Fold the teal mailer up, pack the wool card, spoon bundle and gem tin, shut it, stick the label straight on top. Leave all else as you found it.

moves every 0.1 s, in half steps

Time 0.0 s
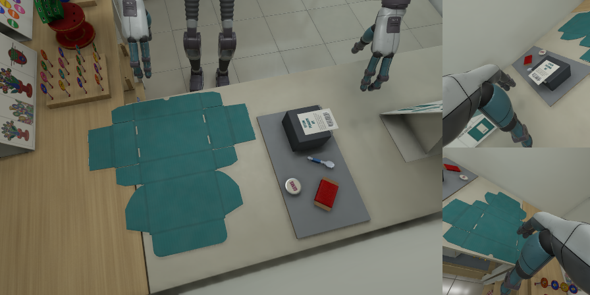C566 R449655393499600499504499400119t521486652i530630654m506630655e355637478 L615657388500600500496500600119t521513652i530370654m506370654e634660509

hold
R500490500e494480499 L500490500e504488501
R500470498498500500500e488446500 L500470498498500500500e509466505
R500446498e486414502 L502444498e511440507
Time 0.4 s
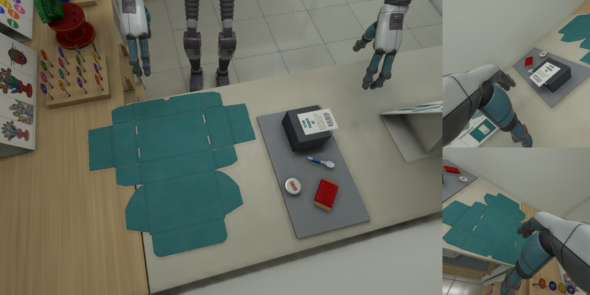C566 R449651392499600498504498400119t521486652i530630654m506630655e354632478 L615653387500600499496501600119t521513652i530370654m506370654e635657509

R500436500498500500500e489404506 L500434500498500500500e511426509
R500434502498500498500e491406509 L500434502498500500500e509426509
R500448502e494418513 L500448502e505434509
R500464500502500500500e498428514 L500464500e500442512
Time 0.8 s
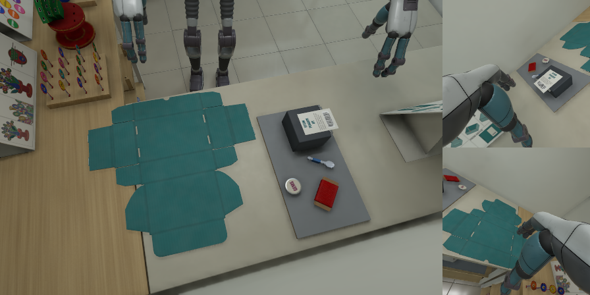C566 R449639393499600497504497400119t521486652i530630654m506630655e352613479 L615640387500600498496502600119t521513652i530370654m506370654e637642510

R500486500e503438518 L500486500502500500500e494450517
R500506500504500499500e502462516 L500508502504500499500e496468517
R500514502e499488508 L498518502
R498514502
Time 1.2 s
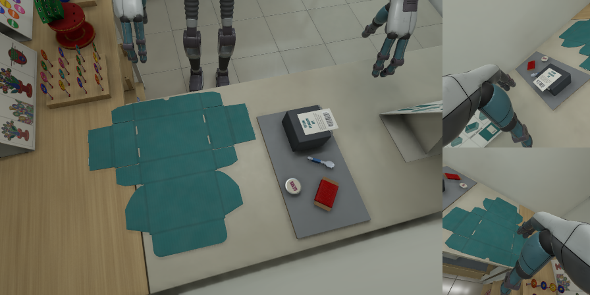C566 R449640393499600500504500400119t521486652i530630654m506630655e353605482 L615642388501600501496499600119t521513652i530370654m506370654e636635513

L499494496
R500488498 L502488498
B501500500
B507499499
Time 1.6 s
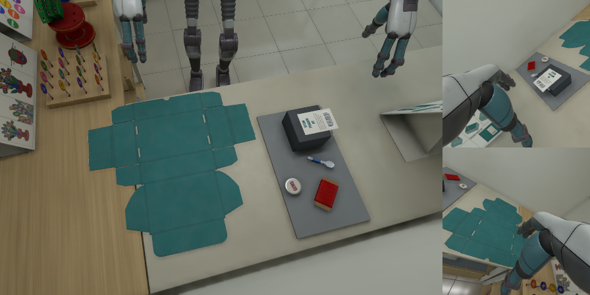C566 R449639393499600499504499400119t521486652i530630654m506630655e352605481 L615641388501600500496500600119t521513652i530370654m506370654e636636513

B520498496
B535497493
B548497490
B558496488
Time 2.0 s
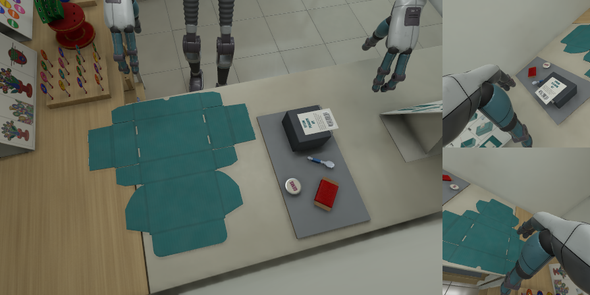C566 R445639379499600499502499400119t521486652i530630654m506630655e351605472 L610640370501600500498500600119t521514652i530370654m506370654e635636499

B564495487
B565494487
B562494488
B555495489
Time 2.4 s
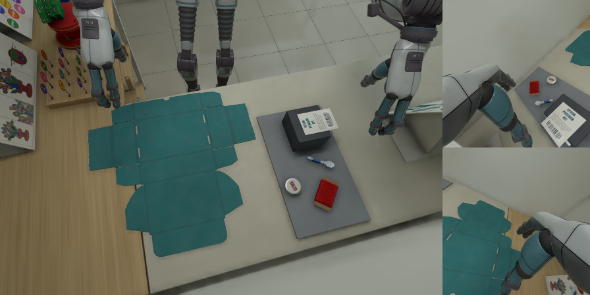C566 R437639354499600500498499400119t521486652i530630654m506630655e346605451 L602641339501600501501499600119t521514652i530370654m506370654e631636467

B545496491
B533498493
B518499496
hold
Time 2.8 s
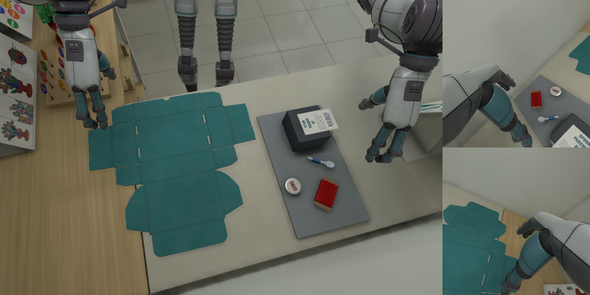C566 R433640342500600500497500400119t521486652i530630654m506630655e343605439 L598641324501600501503499600119t521514652i530370654m506370654e628636449

hold
hold
hold
hold
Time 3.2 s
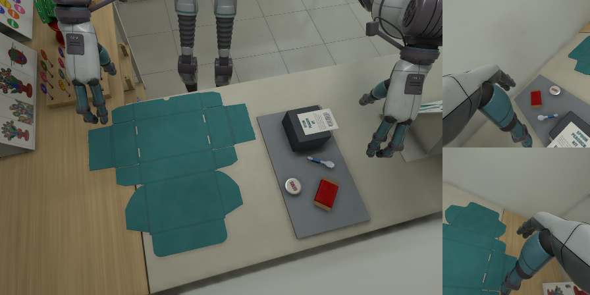C566 R433639345499600499497499400119t521486652i530630654m506630655e343605440 L598640327501600500503500600119t521514652i530370654m506370654e628636450

hold
hold
hold
hold
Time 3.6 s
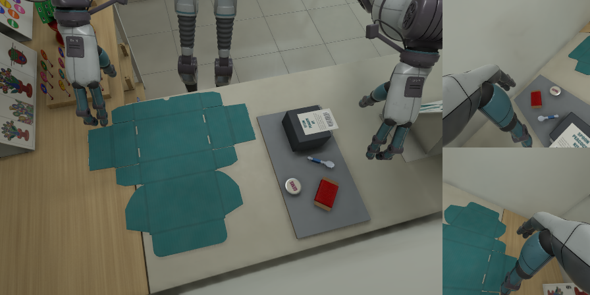C566 R433639344499600499497499400119t521486652i530630654m506630655e343605439 L598640326501600500503500600119t521514652i530370654m506370654e628636450

hold
E501502
E512518
E530544
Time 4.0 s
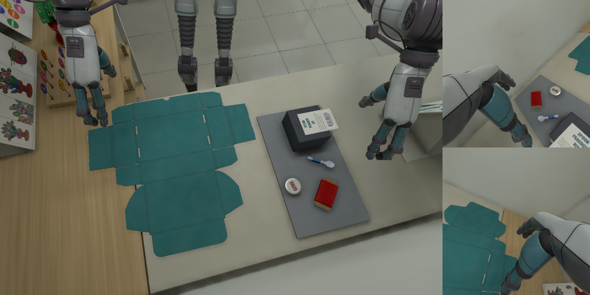C566 R433639344499600499497499400119t521486652i530630654m506630655e343605440 L598641326501600500503500600119t521514652i530370654m506370654e628636450

E547568
E552576
E540560
hold
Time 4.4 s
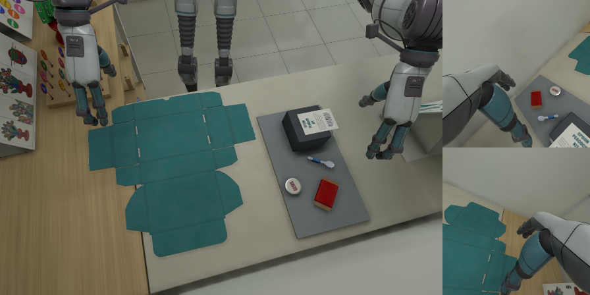C566 R433639344499600499497499400119t521486652i530630654m506630655e343605440 L598640326501600500503500600119t521514652i530370654m506370654e628636450

hold
hold
hold
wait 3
Li499500500m500503500
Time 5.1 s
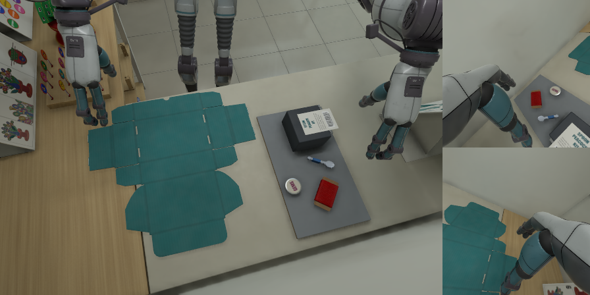C566 R433639344499600499497499400119t521486652i530630654m506630655e343605440 L598640326501600500503500600119t521514652i530370654m506370654e628636450

Li497500500m500524497
Li494500500m501558479
Li493500499m502568450
Lm502547445
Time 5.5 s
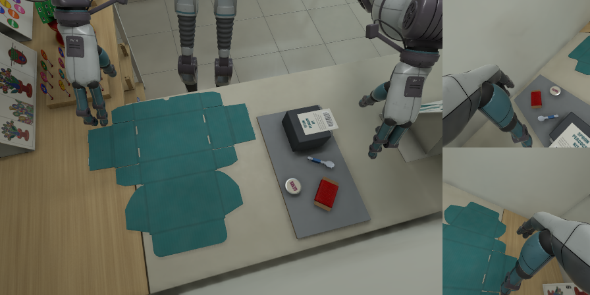C566 R433639344499600499497499400119t521486652i530630654m506630655e343605440 L598640326501600500503500600088t521514652i523373654m507437620e628636450

Lm502518461
hold
hold
hold
Ri499500500m500497500 Lm500500499
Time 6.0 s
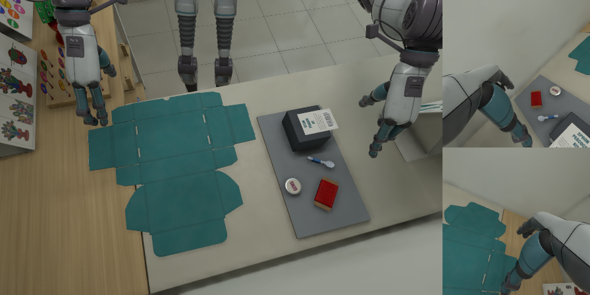C566 R433639344499600499497499400119t521486652i530630654m506630655e343605440 L598640326501600500503500600083t521514652i522374654m509445594e628636450

Ri497500500m500476497
Ri494500500m501442479
Ri493500499m502432450
Rm502453445
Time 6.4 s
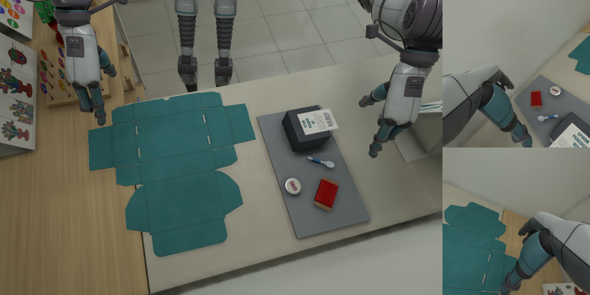C566 R433639344499600499497499400089t521486652i523627654m507563620e343605440 L598640326501600500503500600083t521514652i522374654m509445593e628636450

Rm502482461
hold
hold
hold
Rm500500499
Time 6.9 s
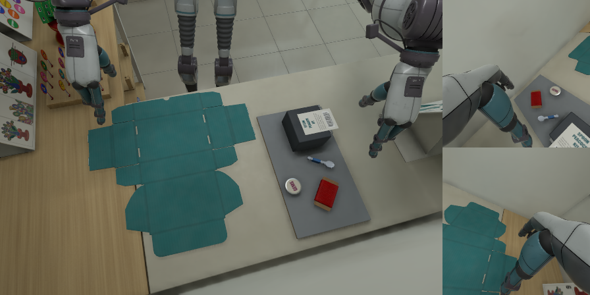C566 R433639344499600499497499400084t521486652i522626654m509555594e343605440 L598640326501600500503500600083t521514652i522374654m509445593e628636450

R502502502502500498500
R508506504504500496500
R512510506504498494500
R516512510506498492500e498498500
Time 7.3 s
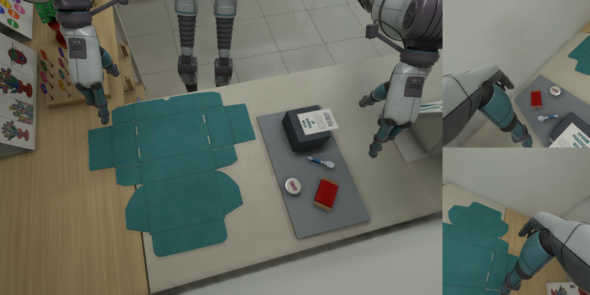C566 R435640345502600502497502400084t521486652i522626654m509555593e344606439 L598640326501600500503500600083t521514652i522374654m509445593e628636450

R520514512508498488500e498496500
R526516516512500486500e500496500
R530520520514500484500e500500502
R534520522514498480500e500500502
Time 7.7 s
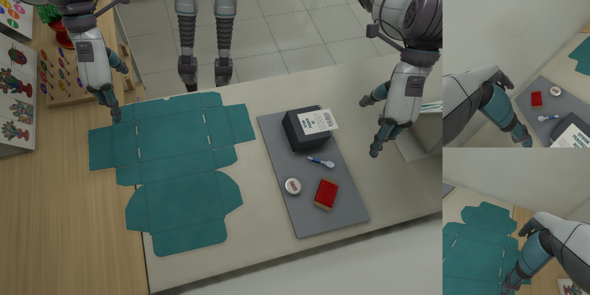C566 R441644349512599510499510401084t521486652i522625654m509555593e344605439 L598640326501600500503500600083t521514652i522374654m509445593e628635450

R538526527516498478500e498502502
R540522529520500476500e498500500
R544518531522502472500e500498500
R548516535524504470500e498500502
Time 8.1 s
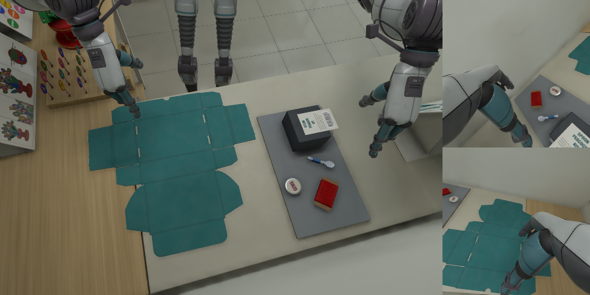C566 R450648356529593524501525403084t521486652i522625654m509555593e343605439 L598640326501600500503500600083t521514652i522374654m509445593e628636450

R549516539526504468500e498500502
R551512539528504466500e498500502
R552506537530508464500e500500502
R554500537532510464500e500500502
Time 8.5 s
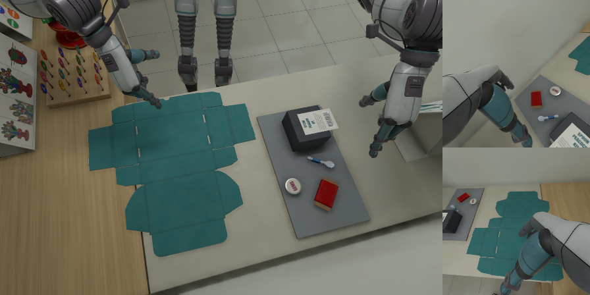C566 R462650365549577540505544410084t521486652i522625654m509555593e343605440 L598640326501600500503500600083t521514652i522374654m509445593e628636450

R554496537535512462500e500500502
R552490533537514460500e498500502
R550484529541516461500e498502502
R546478523543520461500e500502502
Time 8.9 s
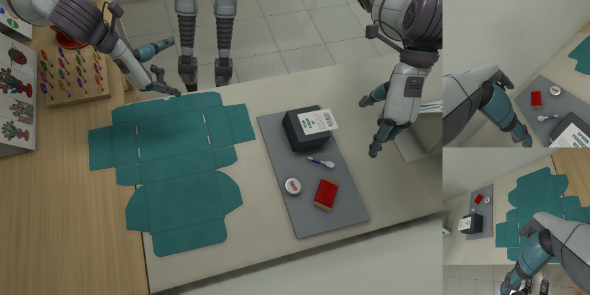C566 R473646372571549551511564424084t521486652i522625654m509555593e343605440 L598641326501600500503500600083t521514652i522374654m509445593e628636450

R544474515545522461500e500500502
R538470507547526461500e498500504
R534470498549528461500e498502502
R528468488551530461500e498502504
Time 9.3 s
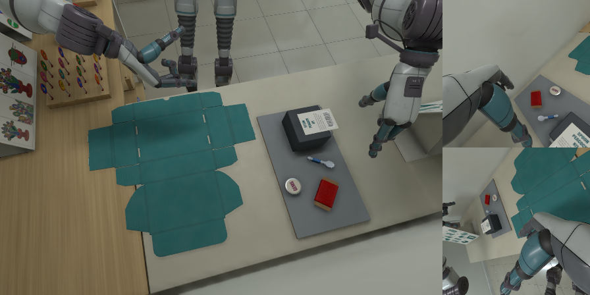C566 R482639373588511547519582446084t521486652i522625654m509555593e343605440 L598641326501600500503500600083t521514652i522374654m509445593e628636450

R522468476553532461500e500502502
R512468466553534463500e498500504
R507474458554536465500e498502504
R501476452554536465500e498500504
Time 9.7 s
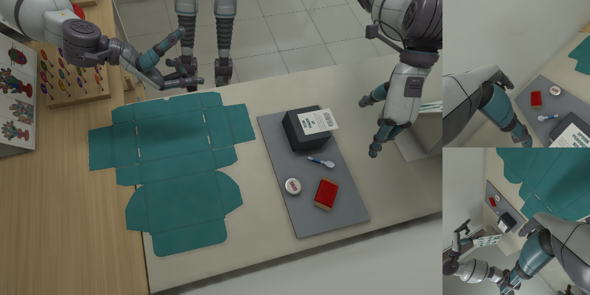C566 R485632367594478526529591470084t521486652i522625654m509555593e343605440 L598641326501600500503500600083t521514652i522374654m509445593e628636450

R495478444554538465500e498500504
R487482440554538467500e498500504
R483484438554538469500e496500504
R479484436554540469500e496498504
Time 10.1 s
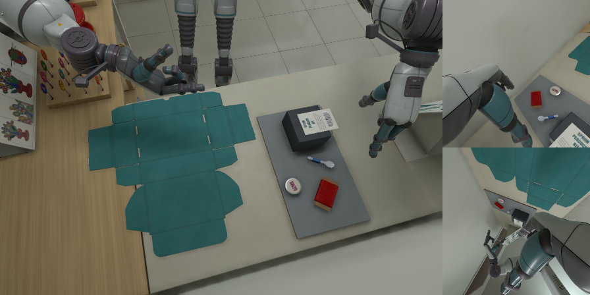C566 R482626351586453483548588499084t521486652i522625654m509555593e343605441 L598640326501600500503500600083t521514652i522374654m509445593e628636450

R475490436552540471500e498498504
R473494440552538473500e498498504
R471502444552536473500e498498504
R469512450554536475500e498498502
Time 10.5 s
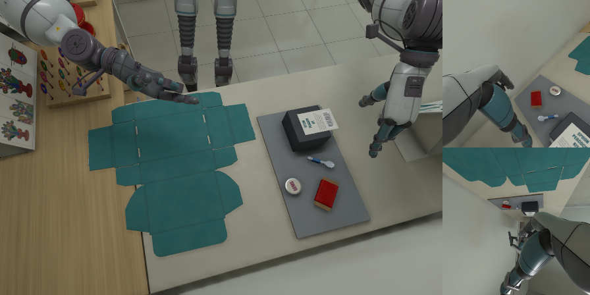C566 R476625337567452443566574515084t521486652i522625654m509555593e342605441 L598641326501600500503500600083t521514652i522374654m509445593e628636450

R469520454554534477500e496498502
R469528462554532479500e496498502
R470538472554530481500e498498502
R470542480554528483500
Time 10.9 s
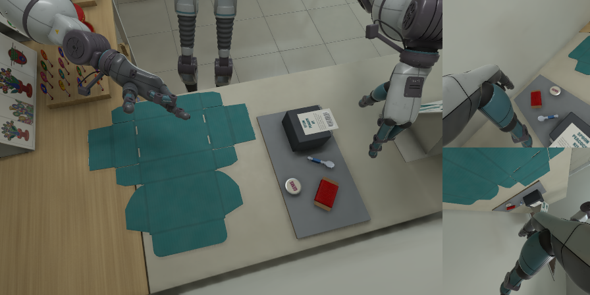C566 R469632328546472416579556524084t521486652i522625654m509555593e342604441 L598640326501600500503500600083t521514652i522374654m509445593e628636450

R474550488554526485500
R478556498554524487500
R482556506552522489500e498496500
R484554512550520489500e498496500
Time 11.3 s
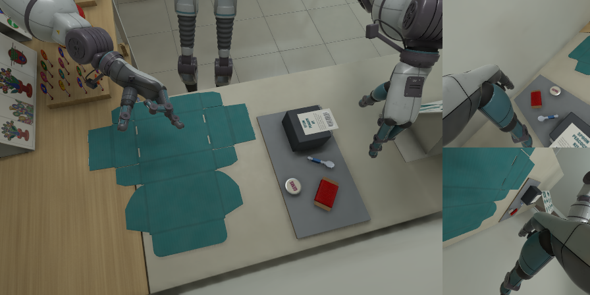C566 R463645327529503404588539528084t521486652i522625654m509555593e341603442 L598640326501600500503500600083t521514652i522374654m509445593e628636450

R486556520550516489500e498496500
R490552524548514491500e498494500
R494548530548514493500e498492500
R496546536546512493500e500494498
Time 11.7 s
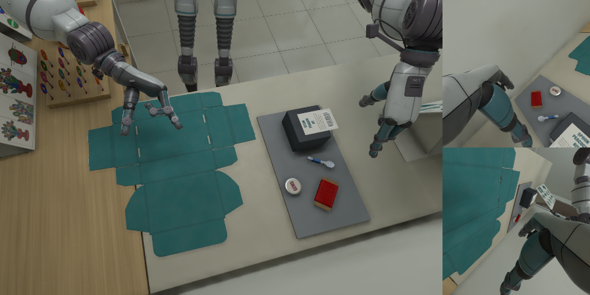C566 R461657332520533408593523529084t521486652i522625654m509555593e341603442 L598640326501600500503500600083t521514652i522374654m509445593e628636450

R497544538542510493500
R499540540540508495500
R501532538536508494500e500496498
R501528538534506494500
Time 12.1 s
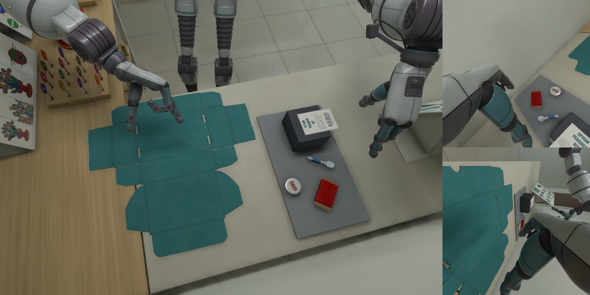C566 R460665341517556419595512528084t521486652i522625654m509555593e340602442 L598640326501600500503500600083t521514652i522374654m509445593e628636450

R503528538532504494500
R504520534528504496500
R504518532524504496500
R504514528522502498500
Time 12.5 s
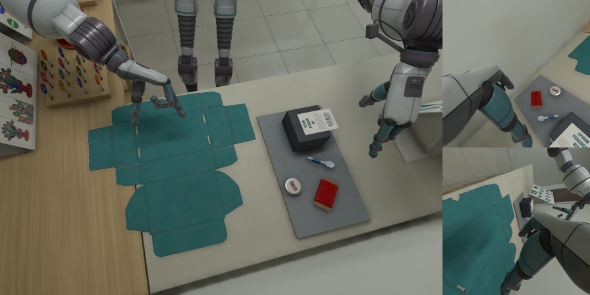C566 R461670348516569429596505526084t521486652i522625654m509555593e340601442 L598640326501600500503500600083t521514652i522374654m509445593e628636450

R504510526518502498500
R504506520514502498500
R502506516510500498500
R500504510508500498500
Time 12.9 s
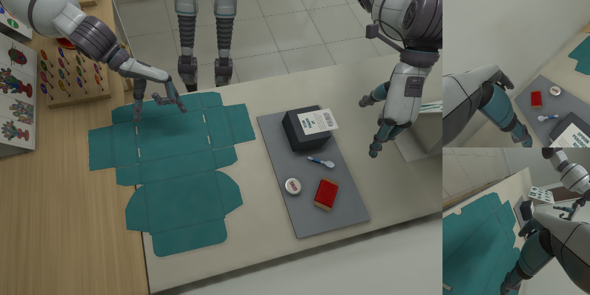C566 R461672353516576437597501526084t521486652i522625654m509555593e340601442 L598640326501600500503500600083t521514652i522374654m509445593e628636450

hold
hold
hold
L462516483502494500500t500497501i499503501
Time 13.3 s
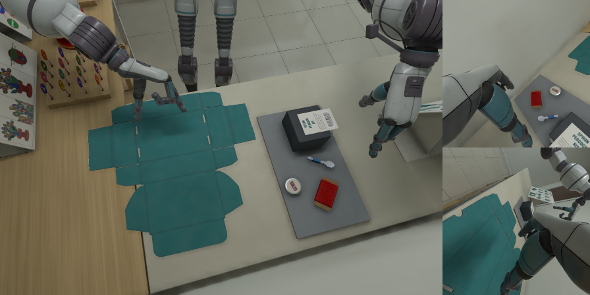C566 R461672353516577438597500526084t521486652i522625654m509555593e340601442 L598641326501600500503500600083t521514652i522375654m509445593e628636450

L424532467504486502500t500494501i499507500
L401544459506482502500t500491501i500510500
R498502498 L401540457506482500500t500490501i500510500
L403540459506482500500t500490500i500509500
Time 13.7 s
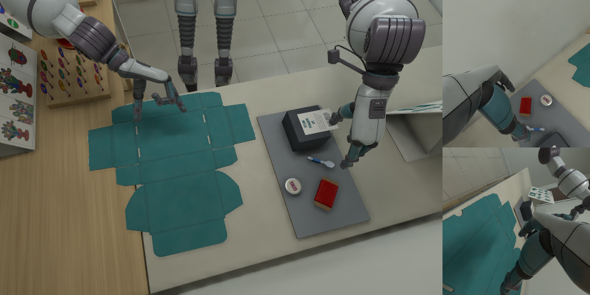C566 R461672353516577438597500526084t521486652i522625654m509555593e340601442 L579649317499600505491495599066t522503653i521387655m509445593e617641439

L405540461506482500500t500489500i500510500
L405540461504482500500t500489500i500510495
L405540461504482500500t500490499i501510490
L405542459504482500500t500490495i502509486
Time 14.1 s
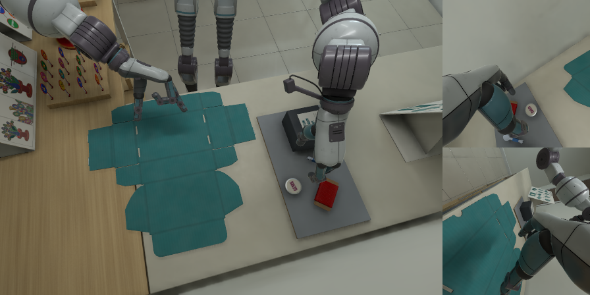C566 R461672353516577438597500526084t521486652i522625654m509555593e340601442 L560657309497600509478491597045t522490653i522401648m509445593e601645428

R500504500 L405542459504484500500t501489487i503509485
R500522500 L403542461504484500500t502489483i501504492
R500544500 L405540461504482500500t502493486i501504495
R500556500 L405542461504482500500t501496491
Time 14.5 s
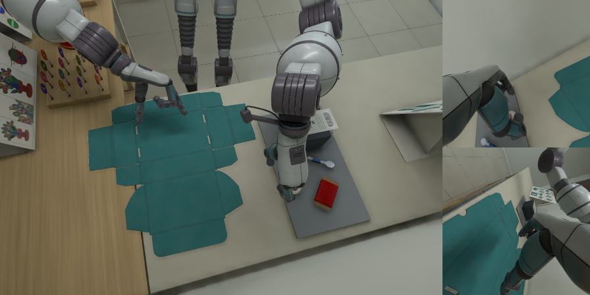C566 R461678353516577438597500526084t521486652i522625654m509555593e341603442 L541665301495599512466487593029t524477636i524409636m509445593e583646418

R500558500 L405540459504482502500t500499500i500501499
R500556500 L405542459504482502500t500494499i501505498m500500497
R500554500 L409544461504482500500t500499499i500501500m500501500e414482463
R500534502 L420560467504486500500t500499500i500502500
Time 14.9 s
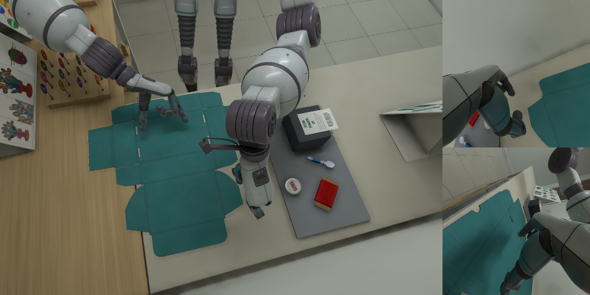C566 R461689353517577438597500526084t521486652i522625654m509555593e343608442 L521674292492599515455483588024t524473634i525412635m509446592e564644410

L438578473502490500500t500497498i500504499m500500498
L464596486t500500499i500498500m500499501
L486600496
L502570500m500500502
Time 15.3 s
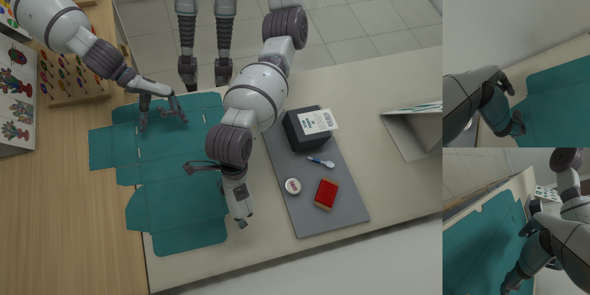C566 R461690353517577438597500526084t521486652i522625654m509555593e343609442 L515691289492598516452482586024t524473633i525411635m509445592e554644408

L502528500
hold
hold
hold
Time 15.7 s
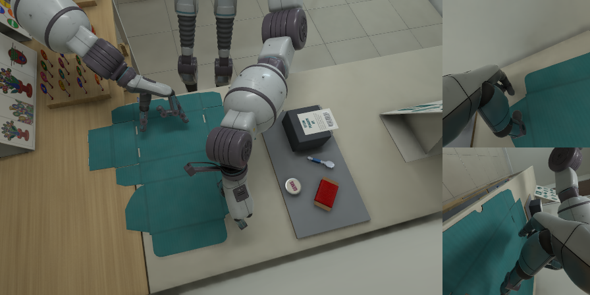C566 R461690353516577438597500526084t521486652i522625654m509555593e343609442 L515694289492598515452483586025t524474633i525410635m509446593e554645409

hold
R498530496
R496558496 L500506500
R498562498 L500528502
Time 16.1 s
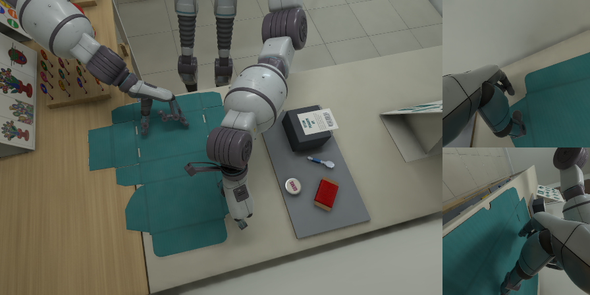C566 R461697353517577438597500526084t521486652i522625654m509555593e345612441 L515695289492598515452483586025t524474633i525410635m509446593e554646409

R498538498 L498546502
R498520498 L498546502
R498516500i501504499 L500532500
Rt504501501i502505499 L502518498
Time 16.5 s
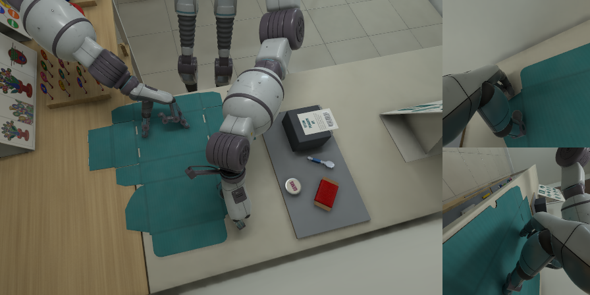C566 R461699353517576437597500526085t517486651i519627653m509555593e346614442 L515702290492598515452483586025t524474633i525410634m509446593e552647411

Rt505501501i503505499 L500506496
Rt507500501
Ri504504499 Li499499501
Rt509500500i505504499 Li499499502
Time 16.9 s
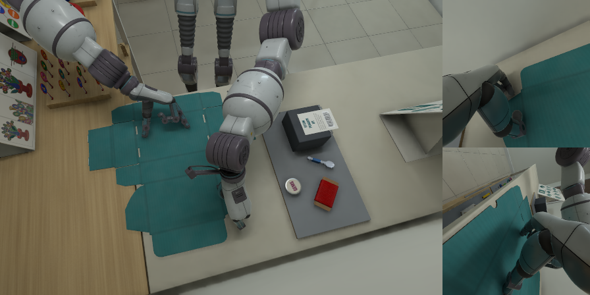C566 R461699353516576437597500525085t518487652i519629652m509555593e346614442 L515703290492599515452483586025t524474633i525411634m509446593e552647411

Rt509500501 L502508498
Ri505503500 L502512498
Rt509499501i505502500 L502512508i499498502
Rt510499500i505502500 L498510516i499497502
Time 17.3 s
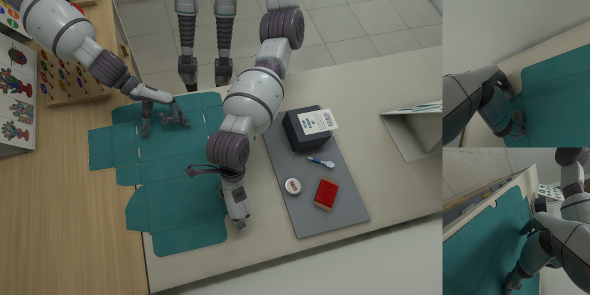C566 R461699353516576437597500525086t518486652i520631652m509555593e346614442 L515703291492599514452484586025t524474633i525410635m509446593e553648411

Rt511499500i506501500 L498510522
L496510524i499498502
Rt511500501i506500501
L498510510
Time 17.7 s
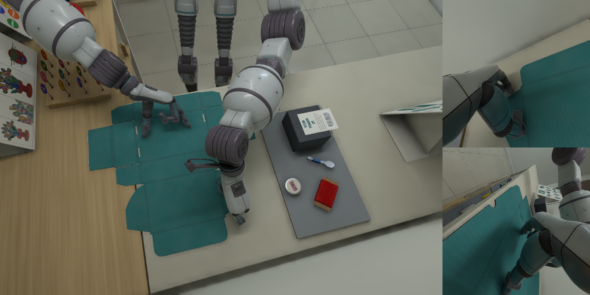C566 R461699353517576437597500526088t520485651i522632652m509555593e346614442 L514702293492599513452485587028t524474633i524405635m509446593e555651414

Ri504498501 L498508506i500504501
Rt511502501 L498502506i500505501
Ri504497501 L498492506500498500500i500506500e510498500
L498478506496498500500i500508500e514502504
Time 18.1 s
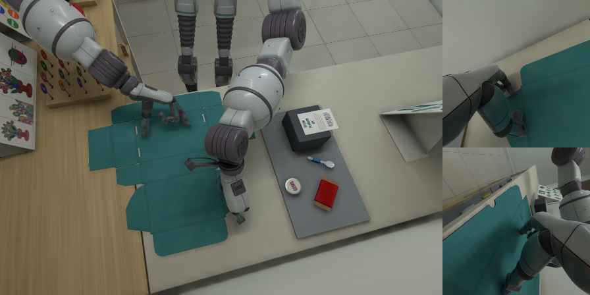C566 R461699353517576437597500526089t521484651i522632651m509555593e345614442 L514701294492599513452485586028t524474633i524404637m509446593e555651414

Rt512503501i504495502 L498468504494500498500i501509498
Rt511504501i503493502 L498464506492500498500i501510498
Rt512505502i503491503 L496460512482500496500i501510497
Ri502489504 L494456522474500496500i502510497
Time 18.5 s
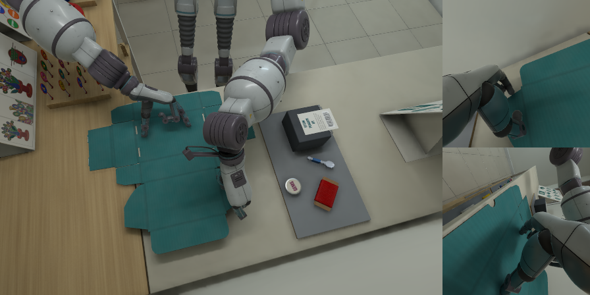C566 R461699353517576437596500527090t522483651i523632652m509555593e346613441 L515693295495600502452495587027t524474633i524406637m509446593e559652417

Rt511506502i502487504 L490456530472500494500i502510496
Rt511507502i502485504 L490460534472500494500i502511496
Rt510508502i502485504 L488460534470500494500i500503498
Rt512508503i502485504 L492462532470500494500i499496501e535524538
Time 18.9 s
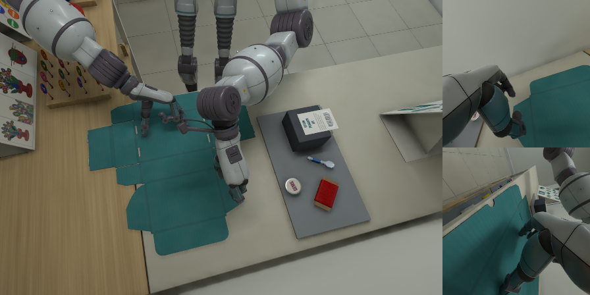C566 R461698353517576437596500527087t523483651i522626654m509555593e346613441 L513683301499598482452516586023t524474633i526415633m509446593e565659425

Rt512508503 L492466536472500494500i499494502
Rt511509503i503487503 L492472536474500494500
Rt508510503 L494482524482500496500
Li500499500
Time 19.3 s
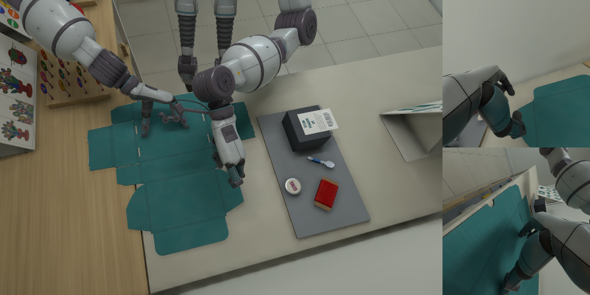C566 R461698353517576437596500526085t523484651i521623654m509555593e346613441 L512678307503594466453531583025t524474633i525410635m509446593e570663432

hold
Rt507510503
Rt507511503
Ri504489503
L500504496
